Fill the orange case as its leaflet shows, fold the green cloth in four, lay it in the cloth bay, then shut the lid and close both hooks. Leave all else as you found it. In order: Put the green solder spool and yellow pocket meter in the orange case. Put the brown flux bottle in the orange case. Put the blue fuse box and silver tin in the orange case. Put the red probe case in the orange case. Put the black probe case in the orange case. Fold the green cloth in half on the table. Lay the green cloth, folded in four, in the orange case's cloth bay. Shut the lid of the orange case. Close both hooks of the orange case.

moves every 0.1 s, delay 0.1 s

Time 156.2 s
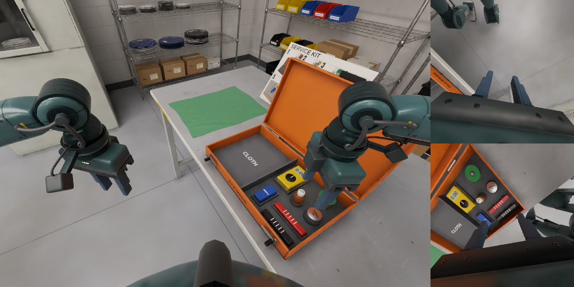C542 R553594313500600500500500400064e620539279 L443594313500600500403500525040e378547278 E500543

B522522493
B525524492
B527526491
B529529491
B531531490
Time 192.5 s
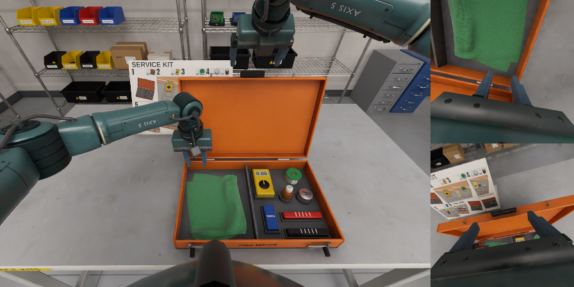C542 R525549383500582557600500500105e582519306 L482622356504600500400504500039e423557309 E500543

hold
L499509501500500500497
L498519500500500500492
L498526499
L498526500
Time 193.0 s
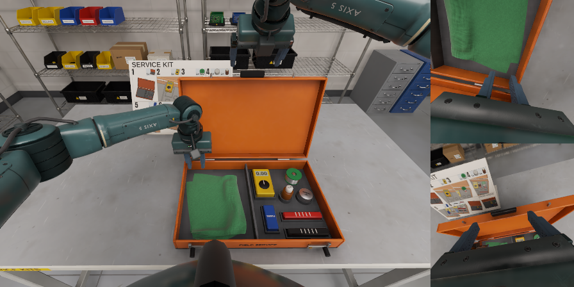C542 R525549383500582557600500500105e582519306 L482626356504600500400504500031e423559308 E500543

L498523500
L499518500500500500500
L500515500
L501512500
L500508500
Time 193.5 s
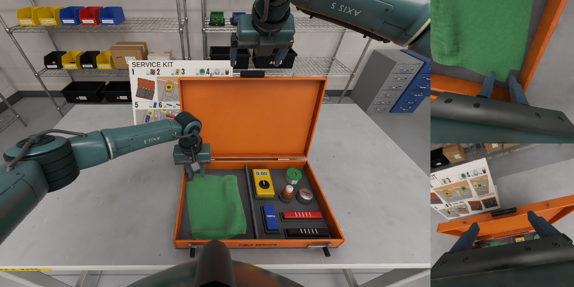C542 R525549383500582557600500500105e582519306 L481637356504600500400504500031e425564307 E500543

hold
hold
hold
L501504499500500500492
L502504499500500500484
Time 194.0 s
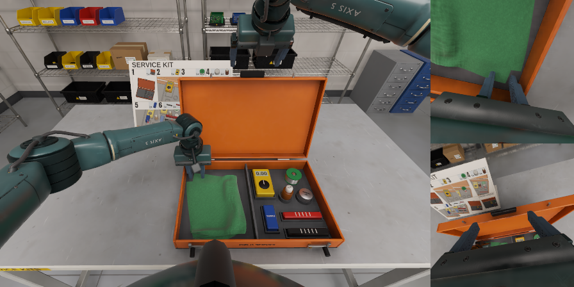C542 R525549383500582557600500500105e582519306 L481638356503600500400503500031e425565308 E500543

L503504499
L502504499499500500490
L504503499
L506502498500500500495
L506500498500500500495
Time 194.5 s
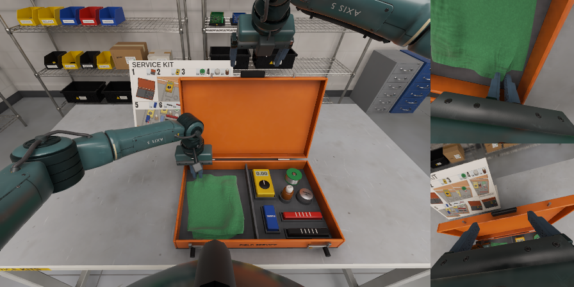C542 R525549383500582557600500500105e582519306 L482638356503600500400503499007e427564308 E500543

L504501497
L502501498
L501500498
L501499499
hold
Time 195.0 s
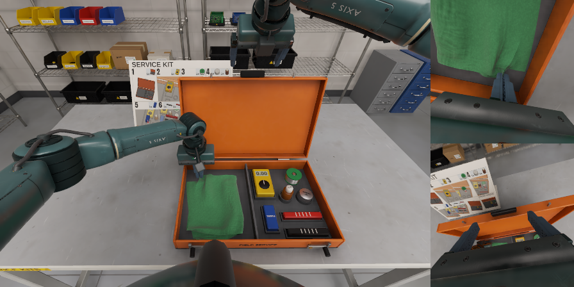C542 R525549383500582557600500500105e582519306 L484637356503600500400503500002e427564308 E500543

L500499500
hold
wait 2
L497494498
L494489495
L492490491
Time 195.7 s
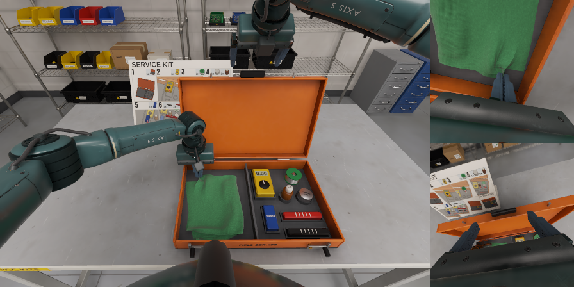C542 R525549383500582557600500500105e582519306 L483635355503600500400503499002e426564308 E500543

L491494489
L490497488
L491499488
L493504490
L496508494
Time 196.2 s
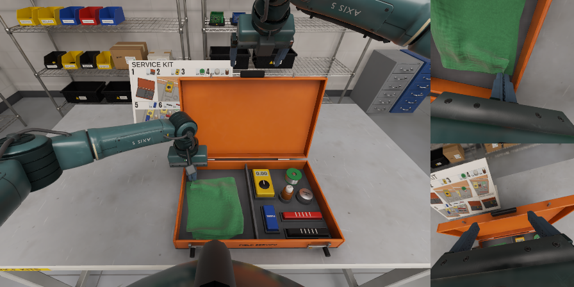C542 R525549383500582557600500500105e582519306 L479633349503600500400503500002e418562306 E500543

L498507497
hold
hold
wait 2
L500500500500500500512
hold
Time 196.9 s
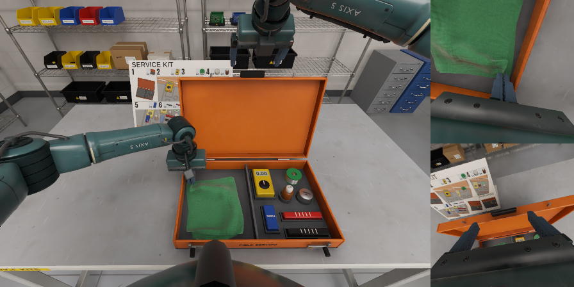C542 R525549383500582557600500500105e582519306 L478635348503600500400503499002e417563305 E500543

hold
hold
hold
L499494500
L500486500
L500478499
